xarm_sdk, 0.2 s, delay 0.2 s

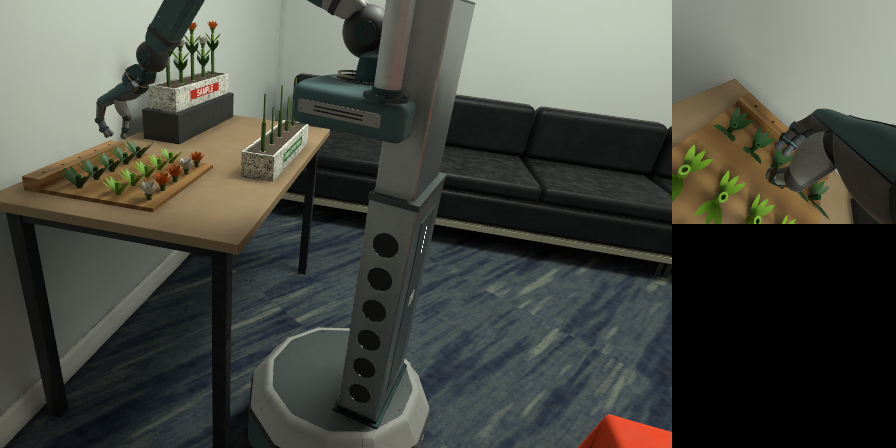R 677 171 908, -1 -1 -100, 97 25 -1, 27, tips 15 25 124, 24 67 125, 6 68 125. Base. Camera -341 1052 1281, 34 -84 -43, -90 -42 11
arm.set_servo_cartesian([677.1, 170.7, 907.6, -179.5, 0.5, 104.7])
arm.set_gripper_position(242)
arm.move_thumb(15.2, 25.4, 124.2)
arm.move_index(23.6, 67.3, 125.1)
arm.move_middle(6.3, 68.2, 125.1)
base.move(0.0, 0.0, 0.0)

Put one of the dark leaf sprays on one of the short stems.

arm.set_servo_cartesian([723.7, 200.0, 845.9, -179.9, -0.2, 105.2])
arm.set_gripper_position(187)
arm.move_thumb(15.4, 30.4, 123.4)
arm.move_index(23.6, 65.6, 124.6)
arm.move_middle(6.5, 64.7, 124.6)
base.move(-0.1, 0.0, 0.0)
